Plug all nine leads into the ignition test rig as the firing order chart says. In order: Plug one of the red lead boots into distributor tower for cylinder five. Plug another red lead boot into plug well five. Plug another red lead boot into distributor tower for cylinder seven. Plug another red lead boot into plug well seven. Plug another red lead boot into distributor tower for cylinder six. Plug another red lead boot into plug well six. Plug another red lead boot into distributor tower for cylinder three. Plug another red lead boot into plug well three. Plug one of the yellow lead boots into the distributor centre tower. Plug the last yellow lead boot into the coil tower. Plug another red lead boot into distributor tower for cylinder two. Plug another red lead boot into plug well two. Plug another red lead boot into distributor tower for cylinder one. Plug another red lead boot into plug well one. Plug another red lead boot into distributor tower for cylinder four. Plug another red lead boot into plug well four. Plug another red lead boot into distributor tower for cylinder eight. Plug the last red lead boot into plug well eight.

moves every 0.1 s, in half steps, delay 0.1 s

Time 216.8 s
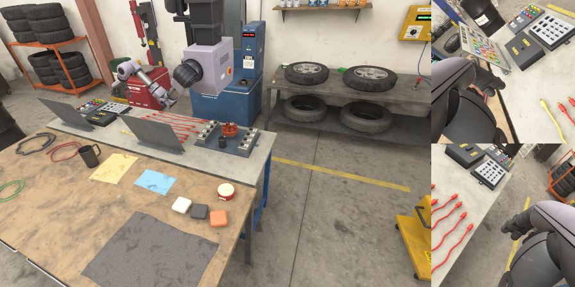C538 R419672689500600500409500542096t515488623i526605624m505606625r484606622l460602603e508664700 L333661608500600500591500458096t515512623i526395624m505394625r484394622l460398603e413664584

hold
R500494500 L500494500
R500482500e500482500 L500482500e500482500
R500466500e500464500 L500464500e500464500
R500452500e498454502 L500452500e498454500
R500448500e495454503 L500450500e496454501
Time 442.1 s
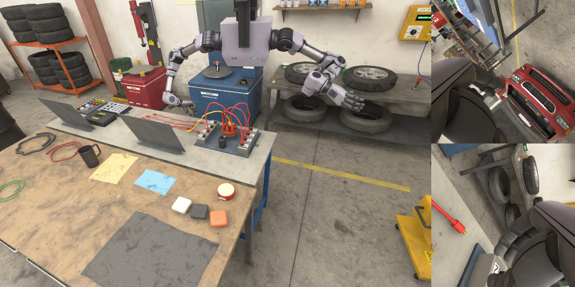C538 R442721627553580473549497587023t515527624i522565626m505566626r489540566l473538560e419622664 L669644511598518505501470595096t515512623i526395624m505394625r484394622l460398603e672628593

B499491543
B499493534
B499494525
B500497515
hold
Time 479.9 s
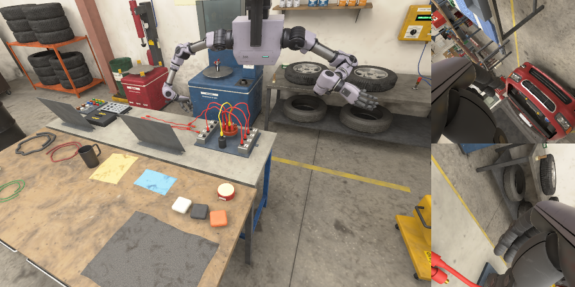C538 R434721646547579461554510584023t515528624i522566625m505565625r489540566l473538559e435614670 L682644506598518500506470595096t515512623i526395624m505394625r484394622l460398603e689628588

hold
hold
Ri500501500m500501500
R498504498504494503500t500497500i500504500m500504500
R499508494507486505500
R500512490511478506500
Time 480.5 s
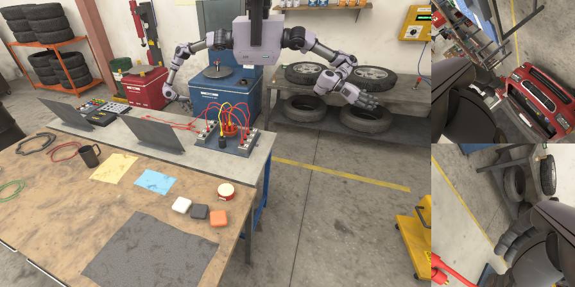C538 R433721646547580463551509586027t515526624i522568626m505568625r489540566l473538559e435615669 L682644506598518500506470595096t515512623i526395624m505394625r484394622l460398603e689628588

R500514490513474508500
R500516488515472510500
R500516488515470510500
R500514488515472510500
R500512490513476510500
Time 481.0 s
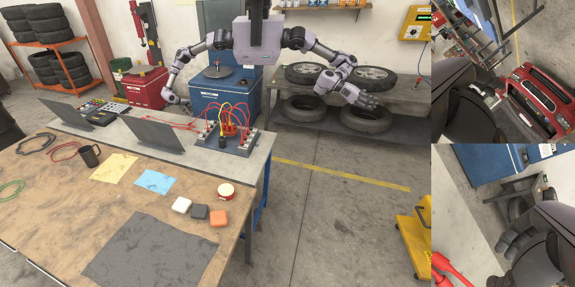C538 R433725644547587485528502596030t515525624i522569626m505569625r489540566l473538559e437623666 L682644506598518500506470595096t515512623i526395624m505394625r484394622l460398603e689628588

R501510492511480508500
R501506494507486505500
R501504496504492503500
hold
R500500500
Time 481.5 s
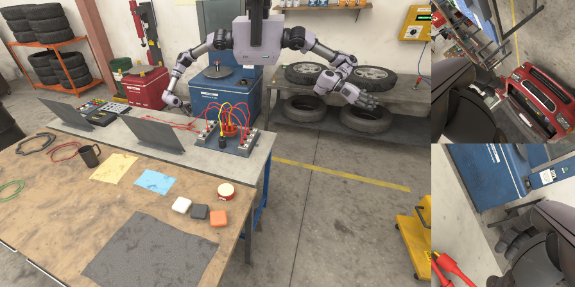C538 R433727643544590497515496599030t515525624i522570626m505569625r489540566l473538559e438627664 L682644506598518500506470595096t515512623i526395624m505394625r484394622l460398603e689628588

hold
hold
hold
R502500500
hold
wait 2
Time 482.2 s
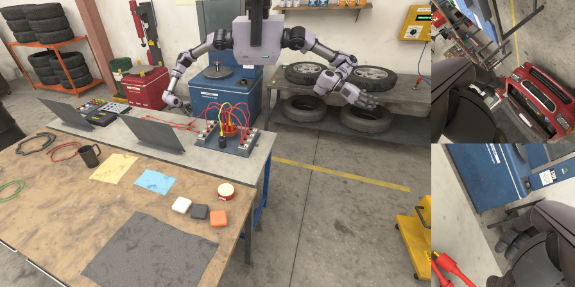C538 R433727643544590497515496599030t515525624i522570626m505569625r489540566l473538559e438626665 L682644506598518500506470595096t515512623i526395624m505394625r484394622l460398603e689628588

R495514503502510502500
R491526505502520502500
R489532504500526502500
R485534506500526502500
R479552507501530504500
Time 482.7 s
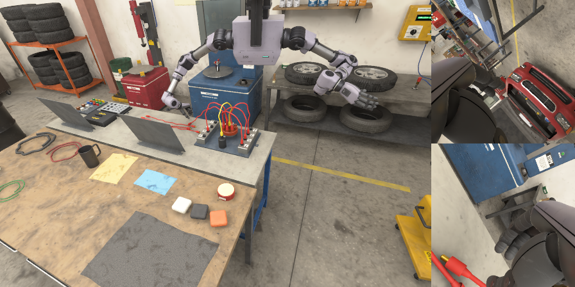C538 R431733644541591490531496595030t515525624i522570626m505569625r489540566l473538559e441633663 L682644506598518500506470595096t515512623i526395624m505394625r484394622l460398603e689628588

R479568507501530504500
R493564503502520502500
R504550499
R507534495
R505524497
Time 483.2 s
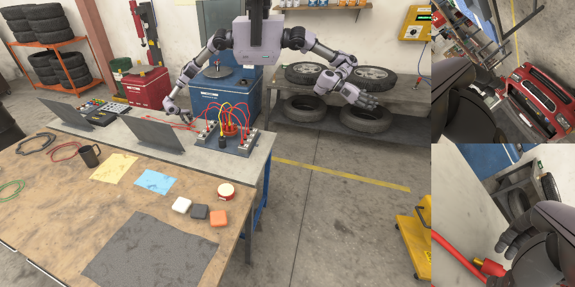C538 R429747644539591485545495589030t515525624i522570626m505569625r489540566l473538559e447646654 L682644506598518500506470595096t515512623i526395624m505394625r484394622l460398603e689628588

R502512498
hold
R500500500
hold
Rt500502500i500498500m500499500
Rt500505500i499494500m500495500
hold
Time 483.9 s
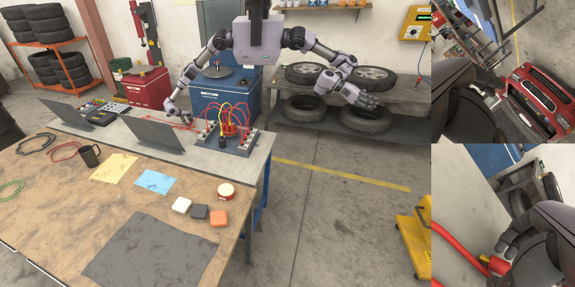C538 R429749644538591486545495589028t515526624i522568626m505569625r489540566l473538559e447647653 L682644506598518500506470595096t515512623i526395624m505394625r484394622l460398603e689628588

Rt500504500i499494500m500495500
Rt500504500i499494500m500495500
Ri499494500m500495500
Rt500501500i500498499m500495500
Rt501505499i500495499m500498499
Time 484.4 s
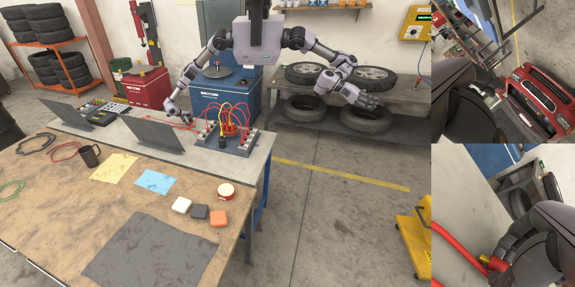C538 R429749644538591486545495589016t515530625i522560626m505561626r489540566l473538559e447647653 L682644506598518500506470595096t515512623i526395624m505394625r484394622l460398603e689628588

Rt502518494i499490496m500494496r500500498l500500498
Rt503529488i499485494m500489494r500500497
Rt504532486i499483493m500487493r500500497l500500497
Rr500500497
Rm500486494r500500497l500500498
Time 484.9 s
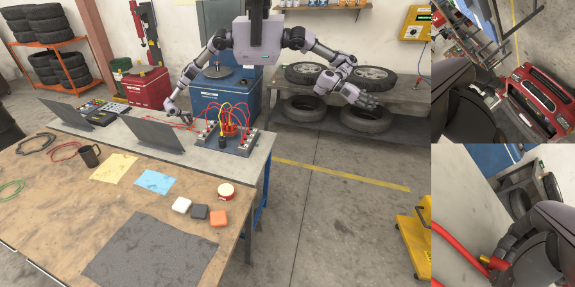C538 R429749644538591486545495589012t514533624i522559625m505560624r489540563l473538557e447647653 L682644506598518500506470595096t515512623i526395624m505394625r484394622l460398603e689628588

Rr500500497l500500498
Ri499482493r500500497l500500498
hold
R500496500r500501498l500501498
R498480502
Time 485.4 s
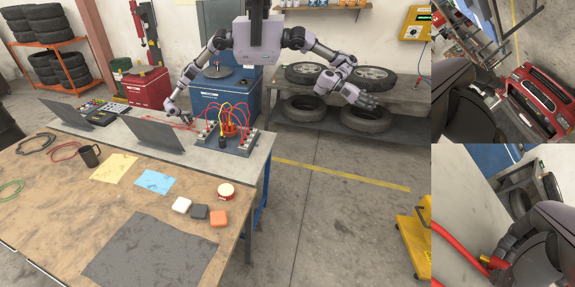C538 R429749644538591486545495589012t514533624i522559626m505560625r489540558l473538554e447647653 L682644506598518500506470595096t515512623i526395624m505394625r484394622l460398603e689628588

R500458502
R512440500495504493500r500501499l500501498
R531436497489508482500
R545448495484510473500
R552464494480512471500r500501499l500501500
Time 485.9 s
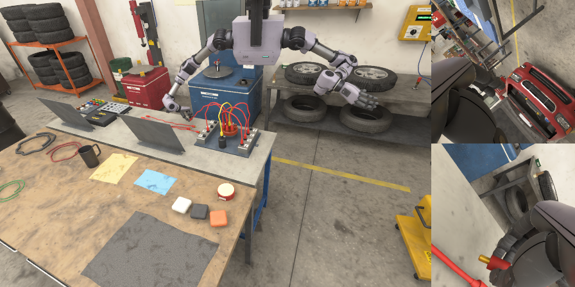C538 R433737643544588480547496588012t514533624i522559626m505560625r488542557l472540551e444636663 L682644506598518500506470595096t515512623i526395624m505394625r484394622l460398603e689628588

R556476492479514468500
R555482494479514468500
R557484495477514468500
R557484495477514468500
R557486495476514470500
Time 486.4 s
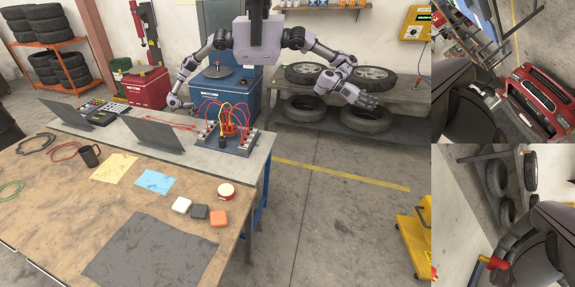C538 R449730641561567459557499582012t514533624i522559626m505560625r488543556l472540551e448637669 L682644506598518500506470595096t515512623i526395624m505394625r484394622l460398603e689628588

R559486495476514470500
R561484497478514472500
R562484493478516472500
R567484486478516472500
R576488479478514472500
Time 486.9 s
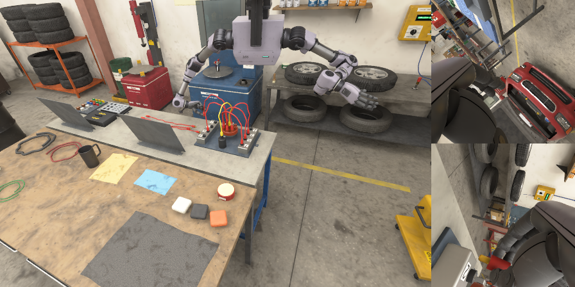C538 R465725638568540439567499574012t514533624i522559626m505560625r488543556l472540551e456641674 L682644506598518500506470595096t515512623i526395624m505394625r484394622l460398603e689628588

R576498463485508479500
R571510448491504491500
R552516451496502497500
R538516465
R519510481
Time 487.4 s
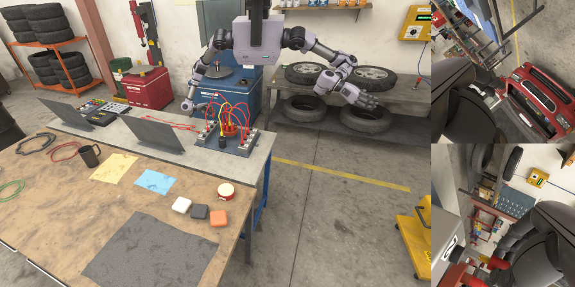C538 R482725627568525431571498570012t514533624i522559626m505560625r488543556l472540551e465649674 L682644506598518500506470595096t515512623i526395624m505394625r484394622l460398603e689628588

hold
hold
hold
R500506502502500500500
R499510504504500501500
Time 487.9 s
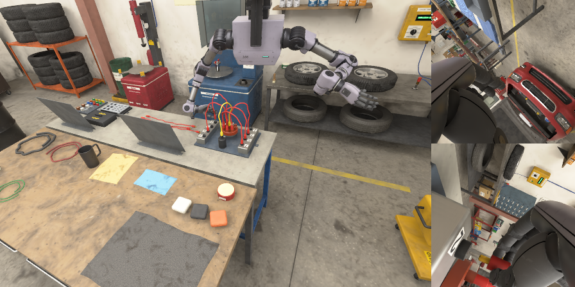C538 R483726626568525431571498570012t514533624i522559626m505560625r488543556l472540551e466649673 L682644506598518500506470595096t515512623i526395624m505394625r484394622l460398603e689628588

R500514502
R500514500
R500516500
R500516500
hold
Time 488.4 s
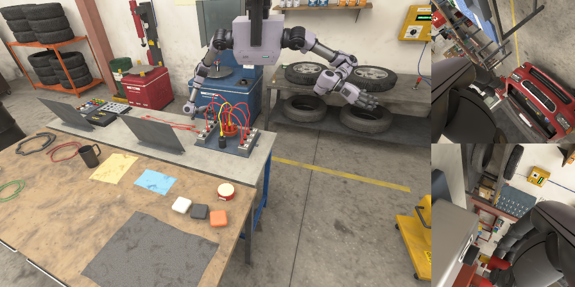C538 R483730626568526432571497570012t514533624i522559626m505560625r488543556l472540551e467652670 L682644506598518500506470595096t515512623i526395624m505394625r484394622l460398603e689628588

R500504500
hold
hold
hold
hold
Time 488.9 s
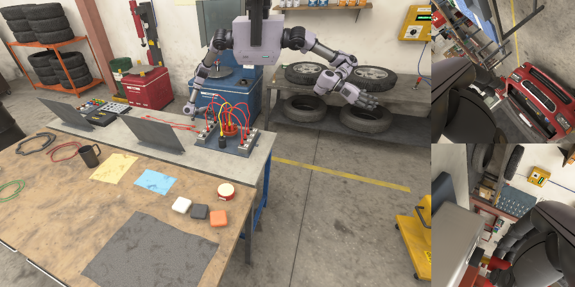C538 R483731626568526432571497570012t514533624i522559626m505560625r488543556l472540551e467653670 L682644506598518500506470595096t515512623i526395624m505394625r484394622l460398603e689628588

R500506500
R498510498
R499512496
R497512495
R496512497502500502500t506529487m500486493
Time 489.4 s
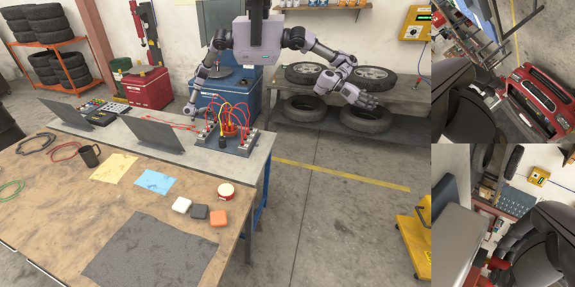C538 R483732626568526432571497570012t514533624i522559626m505560625r488543556l472540551e468654668 L682644506598518500506470595096t515512623i526395624m505394625r484394622l460398603e689628588

R497512495
R495514495
Rt505529487
R495510495
hold
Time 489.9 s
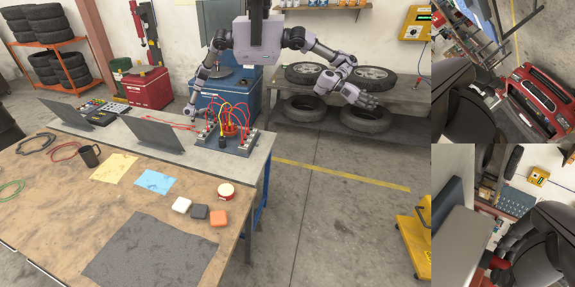C538 R483734626569526432571496570012t514534623i522560626m505560625r488543556l472540551e468655666 L682644506598518500506470595096t515512623i526395624m505394625r484394622l460398603e689628588

R498500498
R502494502
hold
hold
hold
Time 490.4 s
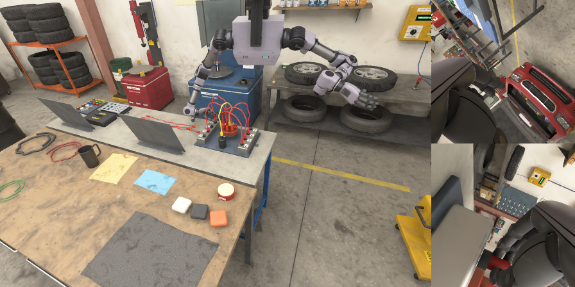C538 R483733626568527432571497570012t515533624i522560626m505560625r488543556l472540551e468654668 L682644506598518500506470595096t515512623i526395624m505394625r484394622l460398603e689628588

hold
Rt501516495i499491497m500493497
Rt499500500i500499500m500499500
Rt500499500i500501500m500501500
R500498500
Rt500500499i500501500m500501500
Ri500501500m500501500
Rt500496500i500505500m500505500
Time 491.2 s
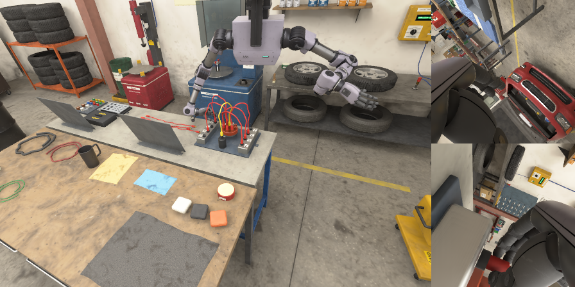C538 R483733626568527432571497570017t515530624i522562626m505562625r488543556l472540551e468654668 L682644506598518500506470595096t515512623i526395624m505394625r484394622l460398603e689628588

Rt500492500i501509499m500508500r500498505l500498504
Rt500494501i501507499m500506500r500499505l501497505
Rr500499505l501498506
Rr500499505l500499504
Rt500501500r500499505l500500503
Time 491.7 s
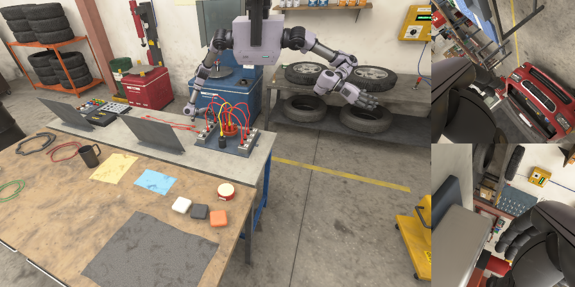C538 R483733626568527432571497570032t515523624i523570625m505569625r489541562l473537558e468654668 L682644506598518500506470595096t515512623i526395624m505394625r484394622l460398603e689628588

R493496507i500499500
R481486519
R463480533502500498500
R449478543504502499500
R445482532508510499500
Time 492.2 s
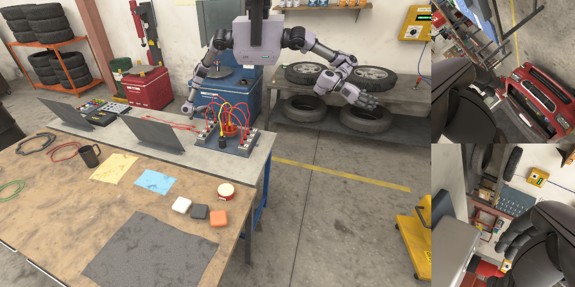C538 R476729632568528432572495570030t515524624i522569625m505570625r489540566l473538559e464651670 L682644506598518500506470595096t515512623i526395624m505394625r484394622l460398603e689628588

R454486509515516496500
R467490491519518495500
R476494484517516496500
R483498491510512498500
R492500497504506499500
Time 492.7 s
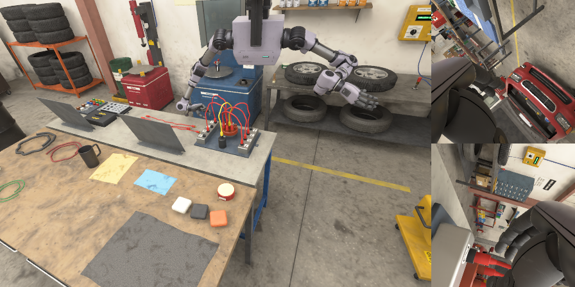C538 R467727631559535428580485558030t515524624i522569625m505570625r489540566l473538559e461649669 L682644506598518500506470595096t515512623i526395624m505394625r484394622l460398603e689628588

hold
R500500498
hold
B499501497
B498504487
B496508472
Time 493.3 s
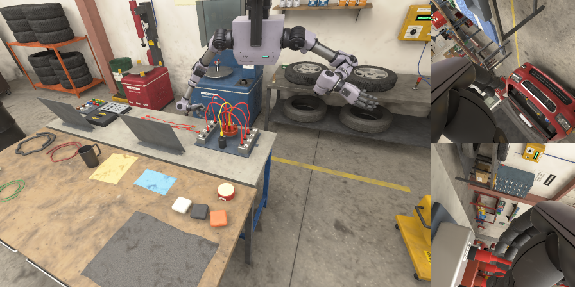C538 R468727633558535427581484556030t515524624i522569625m505570625r489540566l473538559e462649671 L681644505598518498507470595096t515512623i526395624m505394625r484394622l460398603e689628587

B494511457
B492514445
B491517435
B490519428
B490520426
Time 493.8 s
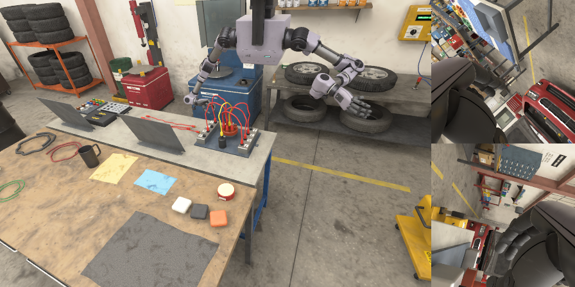C538 R481727653542535416591484539030t515524624i522569625m505570625r489540566l473538559e483649691 L664644484596518479526470592096t515512623i526395624m505394625r484394622l460398603e688629563

B490520425
B490519427
B491517435
B492514444
B494511456
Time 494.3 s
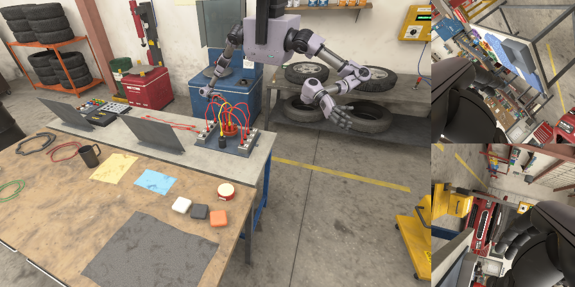C538 R502727674520535409598484515030t515524624i522569625m505570625r489540566l473538559e513649710 L638644465588518456548470582096t515512623i526395624m505394625r484394622l460398603e680629535

B496508470
B498504485
hold
hold
hold
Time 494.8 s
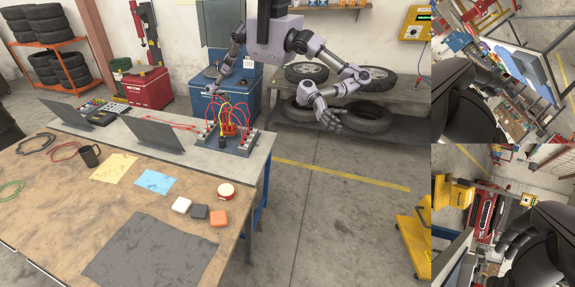C538 R507727678515535408598484510030t515524624i522569625m505570625r489540566l473538559e521649713 L631644462585518451553470579096t515512623i526395624m505394625r484394622l460398603e678628529

hold
hold
R491500495505506495500
R480502487509514491500
R467504479514520486500
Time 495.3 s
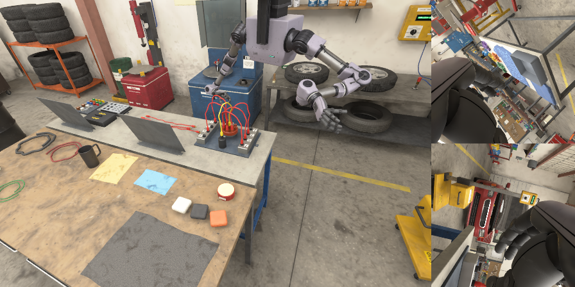C538 R505728676512538408598481504030t515524624i522569625m505570625r489540566l473538559e520649713 L631644462585518450553470579096t515512623i526395624m505394625r484394622l460398603e678628529

R462504474519522483500
R458506473519526481500
R456506473519528483500
R456506473519528481500
R454506473519526481500
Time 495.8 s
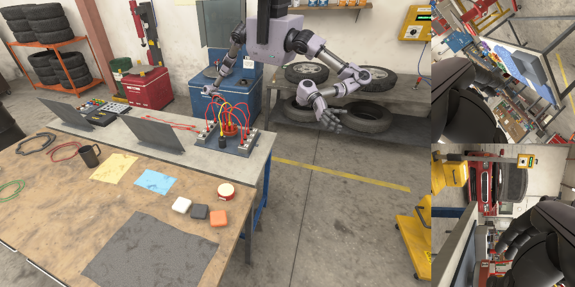C538 R493730670499552415592466478030t515524624i522569625m505570625r489540566l473538559e519651711 L631644462585518450553470579096t515512623i526395624m505394625r484394622l460398603e678628529

R454508473519526481500
R452508472519528481500
R454506473519528481500
R453506475519528481500
R451506474519528481500
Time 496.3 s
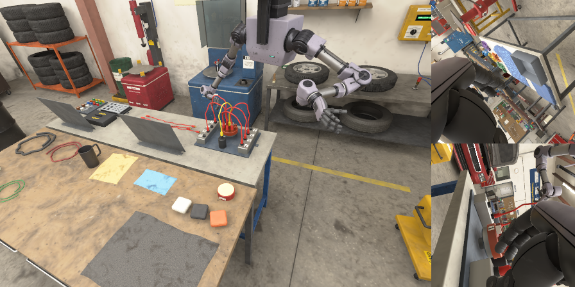C538 R481732663491567427576457451030t515524624i522569625m505570625r489540566l473538559e517652709 L631644462585518450553470579096t515512623i526395624m505394625r484394622l460398603e678628529

R450508472519528481500
R450508472519528481500
R451506474519526481500
R451506476517528480500
R449506474517528480500
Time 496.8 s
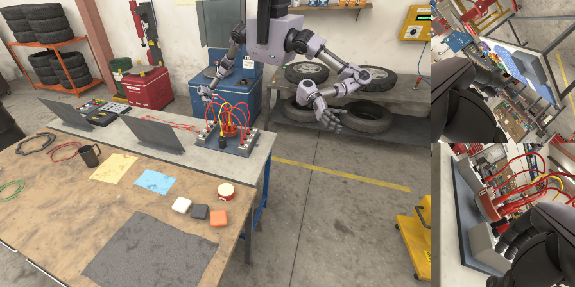C538 R467735657489581442552455427030t515524624i522569625m505570625r489540566l473538559e514653706 L631644462585518450553470579096t515512623i526395624m505394625r484394622l460398603e678628529

R451506474517528480500
R451504474519528481500
R451504476519530481500
R453504477517528482500
R455504477517528482500
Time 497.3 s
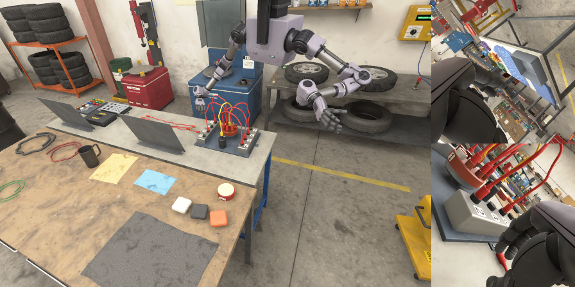C538 R455736651492591458524461411030t515524624i522569625m505570625r489540566l473538559e510654703 L631644462585518450553470579096t515512623i526395624m505394625r484394622l460398603e678628529

R453504477517530482500
R455502479517530482500
R455502479517530482500
R455502479517530482500
R457502479517530482500
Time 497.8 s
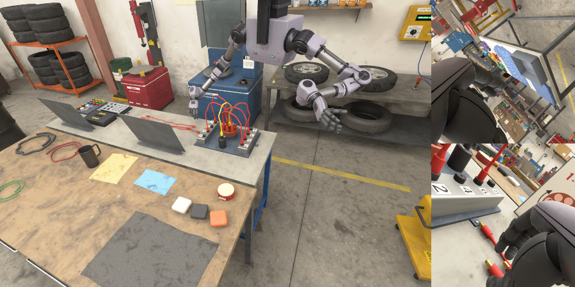C538 R443738646499597474493474404030t515524624i522569625m505570625r489540566l473538559e505655699 L631644462585518450553470579096t515512623i526395624m505394625r484394622l460398603e678628529

R457500479517530484500
R458498481515530484500
R462498484514530486500
R466500487514528486500
R473500490510522489500
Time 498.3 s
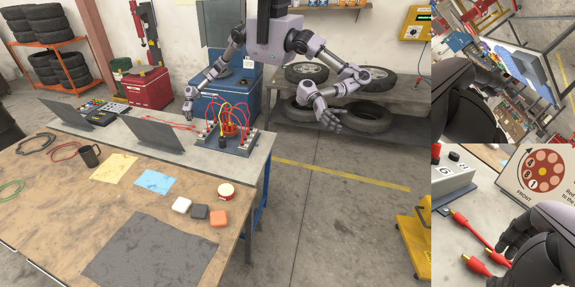C538 R433738642508599487465490407030t515524624i522569625m505570625r489540566l473538559e499655695 L631644462585518450553470579096t515512623i526395624m505394625r484394622l460398603e678628529

R479500493507516493500
R490500497
hold
R500500500
R500500500500502500500
hold
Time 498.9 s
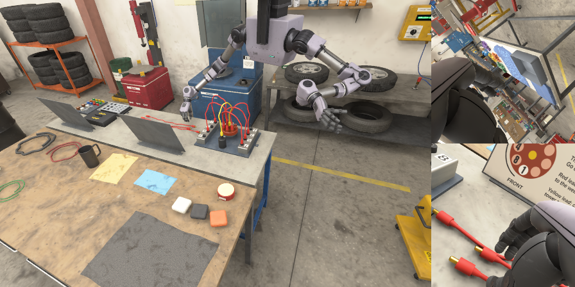C538 R430738641510599489458494409030t515524624i522569625m505570625r489540566l473538559e498655693 L631644462585518450553470579096t515512623i526395624m505394625r484394622l460398603e678628529

R502500500500500500500
R502502498
R515510492
R528522486
R537536483500500498500
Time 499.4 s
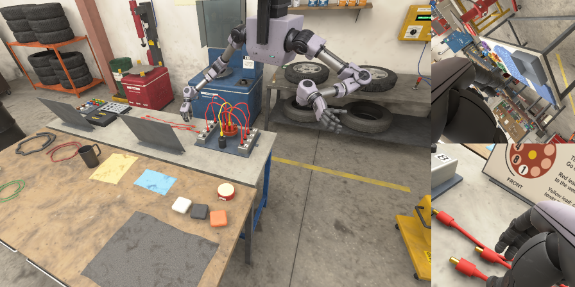C538 R432739640510599489457495410030t515524624i522569625m505570625r489540566l473538559e500656693 L631644462585518450553470579096t515512623i526395624m505394625r484394622l460398603e678628529

R535542483
R522542487500502500500
R509540495
R500532498
R498522500
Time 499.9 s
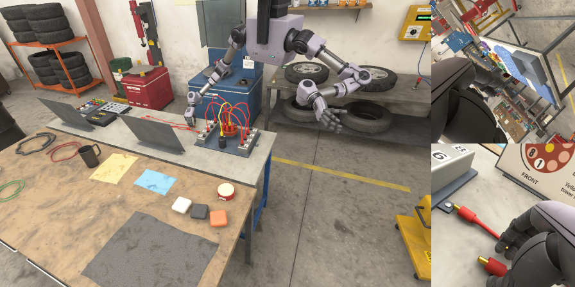C538 R438750637511599489457495410030t515524624i522569625m505570625r489540566l473538559e502661687 L631644462585518450553470579096t515512623i526395624m505394625r484394622l460398603e678628529

R500514502
hold
hold
Rm500502502
Rt500502500i500499500
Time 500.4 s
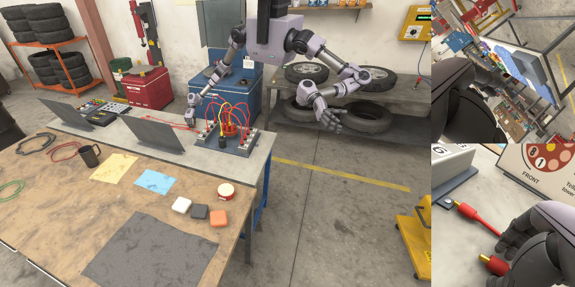C538 R438750637509599488457493410029t515524624i522569625m505568624r489540566l473538559e503661686 L631644462585518450553470579096t515512623i526395624m505394625r484394622l460398603e678628529

Rt500505500i500496500m500498501
Rm500497501
Rt500505500i500496500m500497501
Rt500504500i500496500m500498501
Rt500504500i500496500m500504501
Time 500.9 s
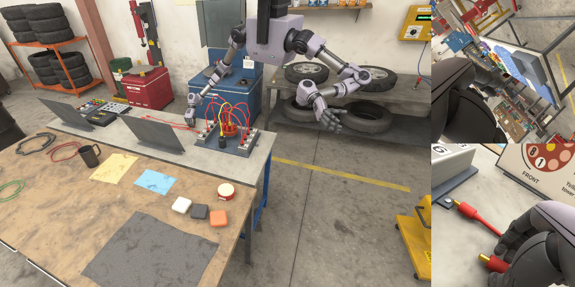C538 R438750637509599488457493410018t515530624i522564625m505561624r489540566l473538559e503661686 L631644462585518450553470579096t515512623i526395624m505394625r484394622l460398603e678628529

Rt500499500i500496500m500505502
Ri500495500
Ri500495500
Rt501508498i500498499m500501501
Rt502520494i499493497m500496499r500500498l500500498
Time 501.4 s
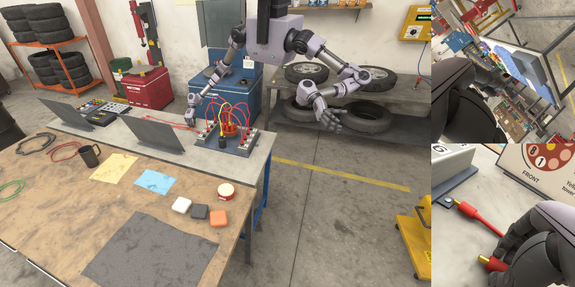C538 R438750637510599488457493410015t515529624i522559626m505560623r489540566l473538559e502661686 L631644462585518450553470579096t515512623i526395624m505394625r484394622l460398603e678628529

Rt503530488i499487494m500491496r500500497
Rt504530487i499484493m500490495r500500497l500500497
Rm500489495r500500497
Rr500500497l500500498
Rr500500497l500500498
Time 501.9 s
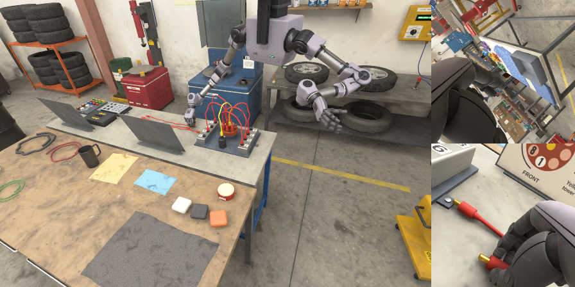C538 R438751637510599488457493410010t515534624i522559625m505559623r489540562l473538556e502661686 L631644462585518450553470579096t515512623i526395624m505394625r484394622l460398603e678628529

Rr500501497l500500498
R502506502
R500486502502500498500r500501497l500501498
R502460502500498500500
R519442509499492506500
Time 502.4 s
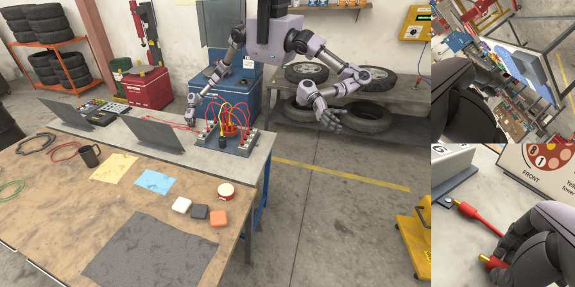C538 R438749637510599489457494410011t515534624i522559625m505560623r488542557l473538553e503660690 L631644461585518451553470579096t515512623i526395624m505394625r484394622l460398603e678628529

R544440517498484514500r500501499l500501499
R574452521497478520500
R588464522494474523500
R594470520496472526500m500488495l500501499
R594476518496474526500
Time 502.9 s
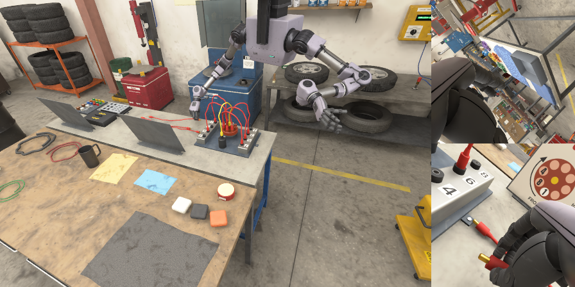C538 R453736641496599487474487404010t515534624i522559625m505560623r488543556l472539552e514649711 L631644462585518451553470579096t515512623i526395624m505394625r484394622l460398603e678628529

R599478515496474528500
R601482511498474528500
R602484506498474528500
R601488499497474530500t503525490i499486495m500489495
R597494491495476530500t502521492i499488496m500491496r500501500
